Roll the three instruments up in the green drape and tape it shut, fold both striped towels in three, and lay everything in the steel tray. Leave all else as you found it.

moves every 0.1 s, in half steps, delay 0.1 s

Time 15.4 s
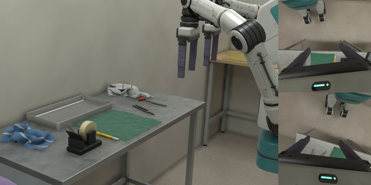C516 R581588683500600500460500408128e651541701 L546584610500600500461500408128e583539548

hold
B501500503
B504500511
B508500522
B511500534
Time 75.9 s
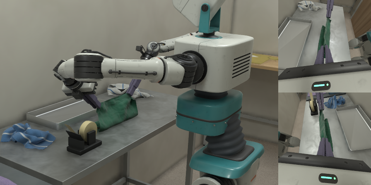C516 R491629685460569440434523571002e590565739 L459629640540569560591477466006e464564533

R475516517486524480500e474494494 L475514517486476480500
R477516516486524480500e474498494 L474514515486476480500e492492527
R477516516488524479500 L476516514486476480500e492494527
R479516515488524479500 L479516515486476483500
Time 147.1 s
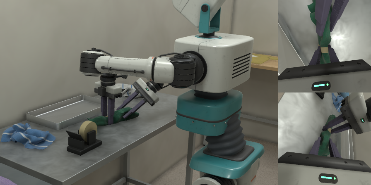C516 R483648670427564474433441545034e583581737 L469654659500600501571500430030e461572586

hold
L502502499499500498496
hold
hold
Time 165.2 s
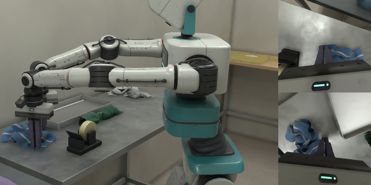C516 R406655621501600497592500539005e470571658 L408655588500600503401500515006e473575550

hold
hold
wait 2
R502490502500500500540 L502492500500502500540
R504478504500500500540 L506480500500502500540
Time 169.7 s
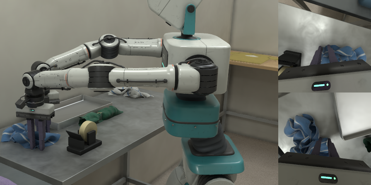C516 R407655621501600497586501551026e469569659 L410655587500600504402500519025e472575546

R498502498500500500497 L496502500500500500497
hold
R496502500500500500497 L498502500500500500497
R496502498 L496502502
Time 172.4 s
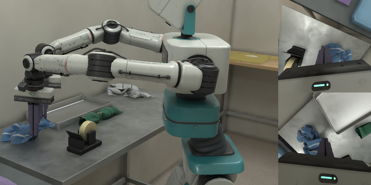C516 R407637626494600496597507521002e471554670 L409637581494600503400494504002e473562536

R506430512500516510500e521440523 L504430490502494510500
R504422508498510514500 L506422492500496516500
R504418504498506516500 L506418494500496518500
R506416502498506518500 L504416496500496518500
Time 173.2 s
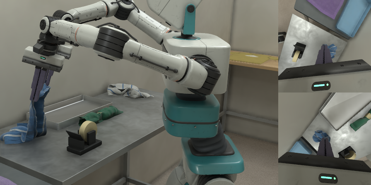C516 R409602629472596496596528504002e484529682 L411602578472596503404472497002e482542522

R508416500499502520500 L510416496500500518500
R510416500499500520500 L510416496499500520500
R512416498500500518500 L512416496499500520500
R512416498500500518500 L512416496500500518500
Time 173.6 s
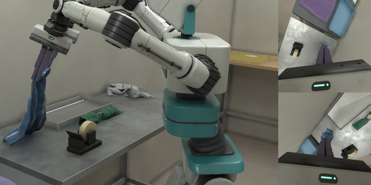C516 R411583629458590495591542503002e492520686 L413583577458591502409458497002e488533518

R510422498500500518500 L512422496500500516500
R510432498500500516500e536472503 L510432496500500516500
R508448500500500512500 L508448498500500512500
R508464498500500508500 L506462498500500508500
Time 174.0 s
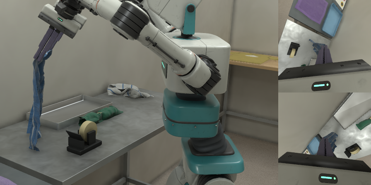C516 R414566628446584494584554503002e501513688 L416566576446584502416446497002e494526515

R502482500 L502482500
L500496500498500502500
hold
hold
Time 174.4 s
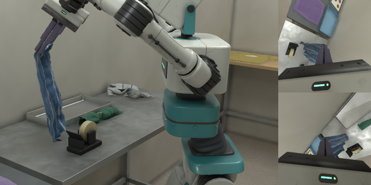C516 R415561628443582494582557503002e503512688 L416561576443582502418443497002e496525515

hold
hold
R500500500 L500500500
hold
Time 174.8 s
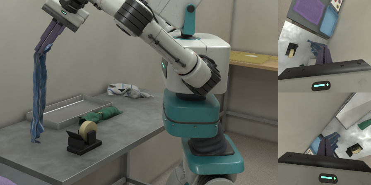C516 R415561628443582494582557503002e503512688 L416561576443582501418443498002e496525515

hold
hold
hold
hold
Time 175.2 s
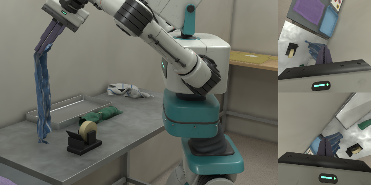C516 R415561628443582494582557503002e503512688 L416561576443582501418443498002e496525515

hold
hold
hold
hold
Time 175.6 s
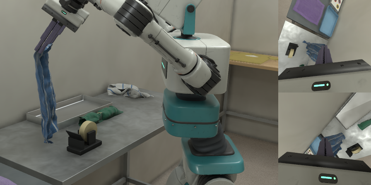C516 R415561628443582494582557503002e503512688 L416561576443582501418443498002e496525515

hold
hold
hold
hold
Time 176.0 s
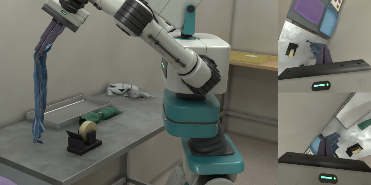C516 R415561628443582494582557503002e503512688 L416561576443582501418443498002e496525515

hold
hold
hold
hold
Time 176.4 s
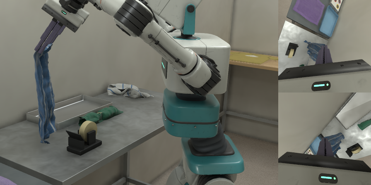C516 R415561628443582494582557503002e503512688 L416561576443582501418443498002e496525515

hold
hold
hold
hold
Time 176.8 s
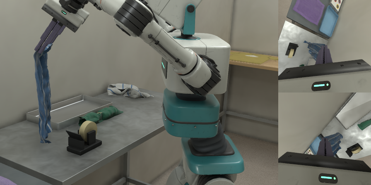C516 R415561628443582494582557503002e503512688 L416561576443582501418443498002e496525515

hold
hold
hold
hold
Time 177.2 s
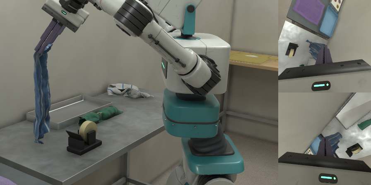C516 R415561628443582494582557503002e503512688 L416561576443582501418443498002e496525515

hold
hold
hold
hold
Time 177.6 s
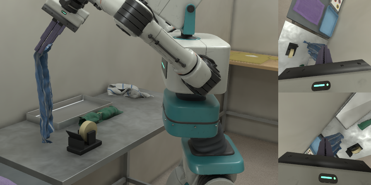C516 R415561628443582494582557503002e503512688 L416561576443582501418443498002e496525515

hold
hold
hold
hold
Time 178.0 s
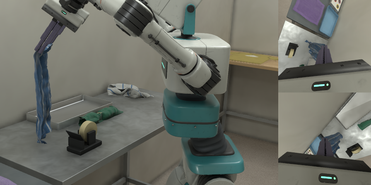C516 R415561628443582494582557503002e503512688 L416561576443582501418443498002e496525515

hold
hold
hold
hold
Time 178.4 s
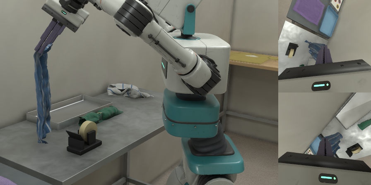C516 R415561628443582494582557503002e503512688 L416561576443582501418443498002e496525515

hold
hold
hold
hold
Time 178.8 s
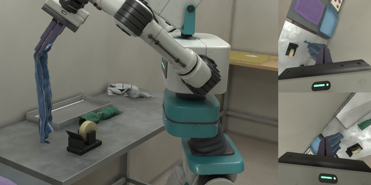C516 R415561628443582494582557503002e503512688 L416561576443582501418443498002e496525515

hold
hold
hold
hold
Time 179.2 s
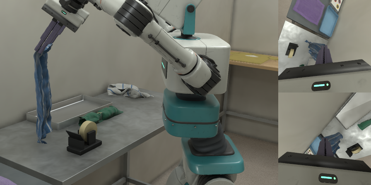C516 R415561628443582494582557503002e503512688 L416561576443582501418443498002e496525515

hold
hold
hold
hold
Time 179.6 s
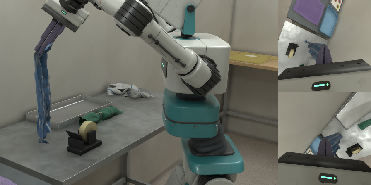C516 R415561628443582494582557503002e503512688 L416561576443582501418443498002e496525515

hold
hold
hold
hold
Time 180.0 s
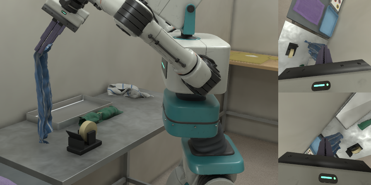C516 R415561628443582494582557503002e503512688 L416561576443582501418443498002e496525515

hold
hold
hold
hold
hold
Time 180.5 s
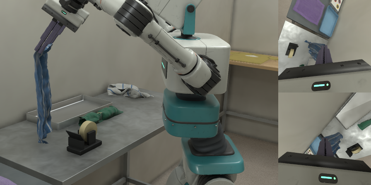C516 R415561628443582494582557503002e503512688 L416561576443582501418443498002e496525515

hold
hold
R504486500500500504500 L504486500500500502500
R508470500 L508470498500500504500
R512464502500500504500 L510464498500500506500
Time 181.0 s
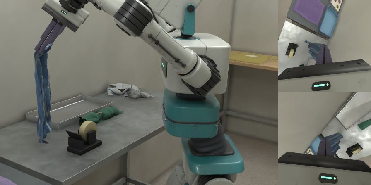C516 R415560628442581494582558503002e504511688 L417560576442582501418442498002e496524515

R510466502500500504500 L510466498
R508468502500500506500 L508466500500500504500
R508468502 L508470500500500504500
R506480500 L506480498
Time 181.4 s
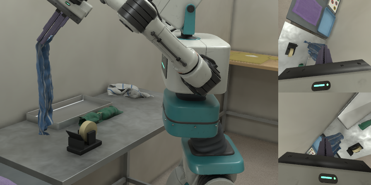C516 R417552629439579494579561502002e507509689 L419552575439580501420439498002e499522515

L502492498500500502500
R498500500500500502500
hold
hold
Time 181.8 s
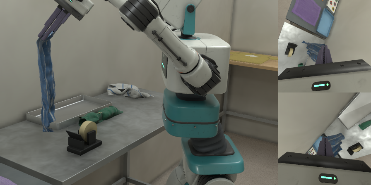C516 R418550629439579494579561503002e508509689 L420550575438579501421438498002e500521514

hold
B499500496
B497500485
L500500502 B494500472
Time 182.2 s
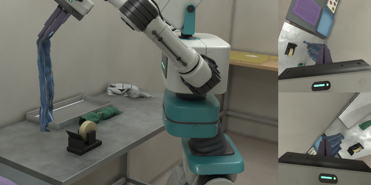C516 R418550629438579494579562502002e508509689 L420550576438579502421438498002e499521515

L500500504 B491500460
R502500504 B489501449
L502500502 B487501440
L500498502 B485501433
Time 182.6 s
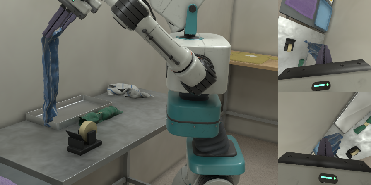C516 R425550646438579502578562493002e522509695 L421550593439579509422438507002e493521523

R502498502500502500500 B485501429
L502500502 B485501427
B485501428
L500500500 B485501431
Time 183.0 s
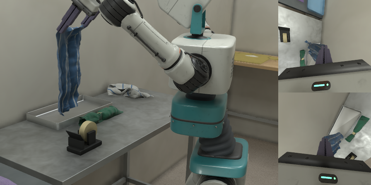C516 R444550674440579515575562476002e549509701 L428550623442579522425438524002e483521539

B486501436
B488500443
L499500498 B490500453
R497502499 B492500464
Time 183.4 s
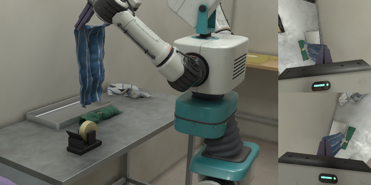C516 R467549696444578527568562461002e575509701 L441550649448579533431438538002e478521556

L498500497 B495501477
R498500497502500499500 B498500490
R496500498 L496500498
R497500499
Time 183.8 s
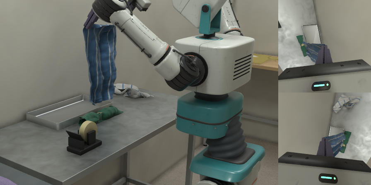C516 R476550702447579531565562456002e584509699 L447550658450579537435438544002e476521562

L500500500
hold
hold
hold
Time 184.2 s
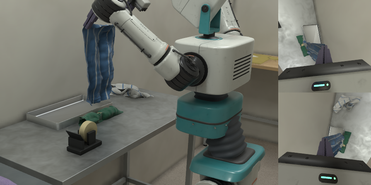C516 R476550702447579532565562456002e584509699 L446550658450579537435438544002e476521562

hold
hold
hold
hold
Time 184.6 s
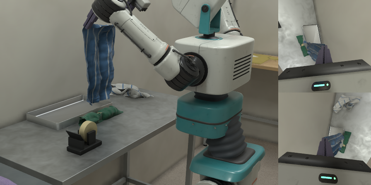C516 R476550702447579532565562456002e584509699 L446550658450579537435438544002e476521562

hold
hold
hold
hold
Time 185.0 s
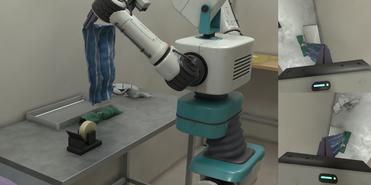C516 R476550702447579532565562456002e584509699 L446550658450579537435438544002e476521562

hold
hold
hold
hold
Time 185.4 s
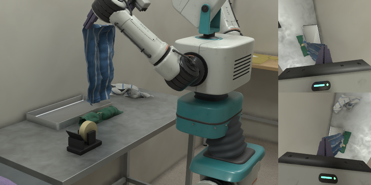C516 R476550702447579532565562456002e584509699 L446550658450579537435438544002e476521562

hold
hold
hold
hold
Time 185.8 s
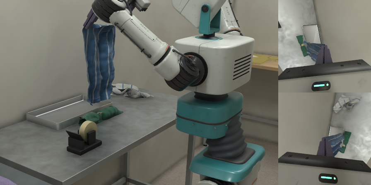C516 R476550702447579532565562456002e584509699 L446550658450579537435438544002e476521562

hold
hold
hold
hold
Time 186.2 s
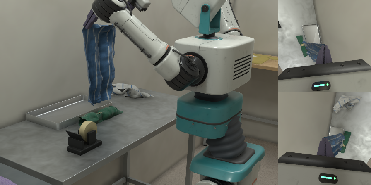C516 R476550702447579532565562456002e584509699 L446550658450579537435438544002e476521562

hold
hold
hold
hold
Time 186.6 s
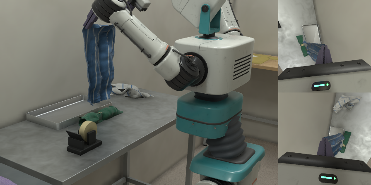C516 R476550702447579532565562456002e584509699 L446550658450579537435438544002e476521562

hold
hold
B497500500
B485500500
B469500500
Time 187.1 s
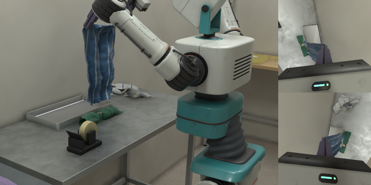C516 R476550702447579531566562456002e584509699 L447550657451579537434438544002e477521562

B457500500
B453500501
B456500501
B467500500
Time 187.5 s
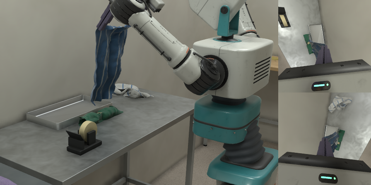C516 R493549691447578532565562457002e598509689 L463549646450578537435438543002e491521552

B484500500
hold
hold
hold
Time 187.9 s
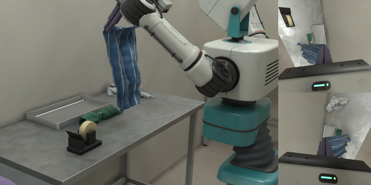C516 R498550688447578531565562457002e606509684 L468550643450579537435438543002e498521547

hold
hold
hold
hold
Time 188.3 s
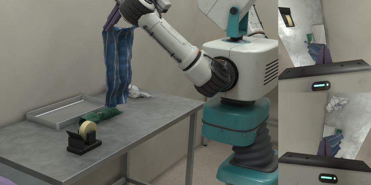C516 R497550688447579531565562457002e605509685 L468550643450579537434438543002e498521547

R514500488499500498500 L512500489499500498500
R528500477498500497500 L528500477498500497500
R544500465496500493500 L545500463496500493500
R556504458494500492500 L555504456494500492500
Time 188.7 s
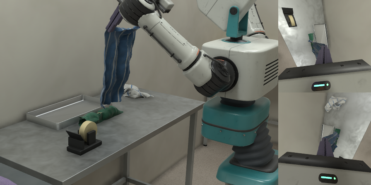C516 R501550684448580530567560456002e607508684 L472550640452580536433440544002e498521545

R560506453493500490500 L560506453493500490500
R561506452493500490500 L560506453493500490500
R561506452492500488500e523500506 L560506453492500488500
R561508454492500488500e517504510 L561508454492500488500
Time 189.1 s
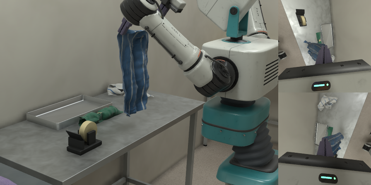C516 R513551675453584527570555454002e614506684 L483551631456584533430445546002e499519539

R557510459492502488500 L559510458492502488500
R556510462493502490500 L555512460492502488500
R551512465493500490500 L550512464493500490500
R546514469493500490500 L546512469494500492500
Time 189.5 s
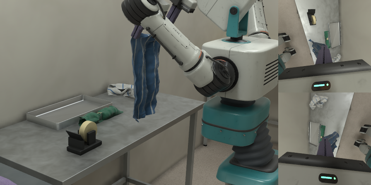C516 R528553665460589523574546450002e619506685 L498553620465589529426455550002e500519534

R543516471494500492500 L544516473494500492500
R543520471494500492500e509506511 L542520472494500492500e508494487
R542524472494500492500e501512519 L542522472493500490500e515490483
R538528474493500490500e500512514 L540526473493500490500e517488482
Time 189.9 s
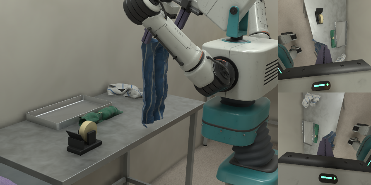C516 R538557658466592519576539449002e622507686 L508557613470592525424461551002e502518531

R532536479492500488500 L532536479492500488500e507498488
R523544484491500487500 L523544484491500487500
R512550492491500487500 L512552492491500487500
R505552497492500488500 L503554498492500488500
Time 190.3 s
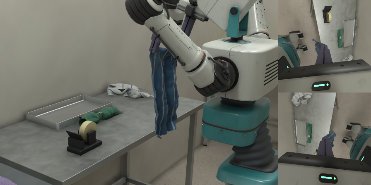C516 R544566654474596514579529447002e622509689 L514565609478596519420471553002e503517528

R502554499492500488500 L502554499493500490500
R500554500493500490500 L502554499493500490500
R500556500493500490500e484508508 L500554500493500490500
R498556501493500490500e484506506 L498556501493500490500
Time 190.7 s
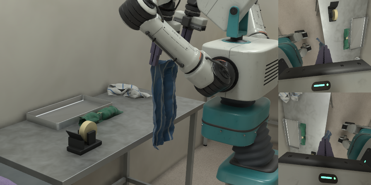C516 R544578653482598508581519445002e617512692 L515578609486598514418481555002e499522530

R497558502493500490500e478510510 L495558503493500490500
R492560506493500490500e473516513 L493560504493500490500
R490556507494500492500 L490556507494500492500
R490548507494500494500 L490548507494500492500
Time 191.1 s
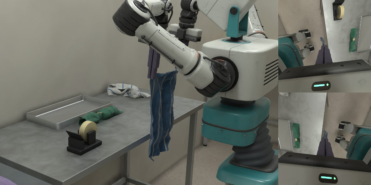C516 R543591654490599503583510444002e612514694 L513591610493599508417490555002e494526533

R492536506495500496500 L492536506496500493500
R493526504497500495500 L493526504498500497500
R497514502 L497514502
hold
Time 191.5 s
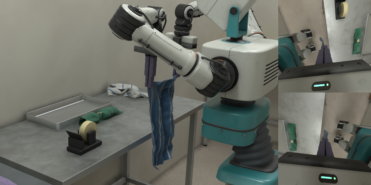C516 R542599655494600500583505444002e608518696 L512598611497600506417495555002e491530535

hold
hold
hold
hold
